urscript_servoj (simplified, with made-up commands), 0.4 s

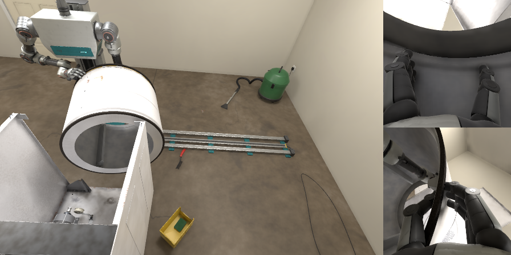R joints -32 34 -65 136 21 14 -17, 193 42 894, 50 83 25, 20 -39 90, 9, tips 0 -22 146, 23 -6 140, 0 5 144, -23 3 144. L joints -11 1 7 114 19 8 -93, 570 408 896, 93 15 34, -7 97 -24, 126, tips 0 76 144, 23 -74 147, 0 -74 147, -23 -75 146. Torso joints 651. Base. Camera 1516 682 1725, -69 11 -72, 7 99 8
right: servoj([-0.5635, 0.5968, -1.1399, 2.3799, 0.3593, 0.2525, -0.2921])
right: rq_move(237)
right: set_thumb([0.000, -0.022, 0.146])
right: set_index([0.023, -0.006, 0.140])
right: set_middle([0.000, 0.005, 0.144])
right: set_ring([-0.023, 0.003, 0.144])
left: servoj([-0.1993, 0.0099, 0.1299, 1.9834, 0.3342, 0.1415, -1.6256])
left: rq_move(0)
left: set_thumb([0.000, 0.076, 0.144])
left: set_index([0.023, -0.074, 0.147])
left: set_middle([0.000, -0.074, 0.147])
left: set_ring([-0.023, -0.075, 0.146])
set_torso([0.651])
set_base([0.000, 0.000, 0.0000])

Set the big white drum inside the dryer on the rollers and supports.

right: servoj([-0.6343, 0.6895, -1.1200, 2.4029, 0.3432, 0.3651, -0.2994])
right: rq_move(255)
right: set_thumb([0.000, 0.016, 0.126])
right: set_index([0.023, -0.007, 0.139])
right: set_middle([0.000, -0.010, 0.137])
right: set_ring([-0.023, -0.010, 0.137])
left: servoj([-0.1974, -0.0589, 0.0553, 2.0184, 0.2660, 0.1167, -1.6587])
left: set_thumb([0.000, 0.082, 0.142])
left: set_ring([-0.023, -0.104, 0.127])
set_torso([0.653])
set_base([0.000, 0.000, 0.0005])
